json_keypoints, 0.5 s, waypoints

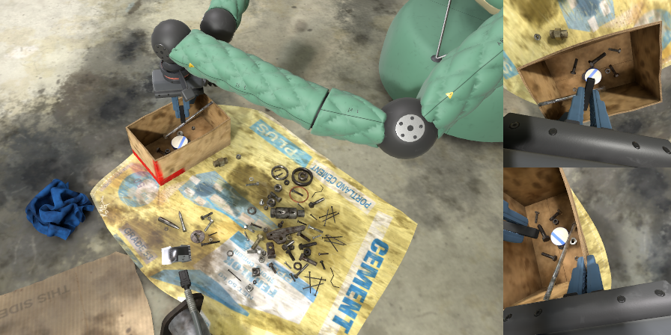R 866 -2 92, 43 19 -88, 39 -92 -1, 3. L 895 89 136, 0 0 -100, 100 -6 0, 11. Camera 923 833 889, -17 -57 -80, -97 23 4
{"right": {"points": [814.2, -24.6, 197.6, 861.4, 8.8, 91.8, 870.3, -12.5, 91.6]}, "left": {"points": [895.0, 88.7, 256.0, 910.6, 88.0, 136.0, 880.0, 89.9, 135.9]}}

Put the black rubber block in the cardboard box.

{"right": {"points": [814.1, -23.4, 196.8, 862.0, 7.7, 90.8, 869.9, -11.0, 90.8]}, "left": {"points": [897.0, 88.2, 181.1, 906.7, 87.8, 61.0, 886.5, 89.1, 61.1]}}
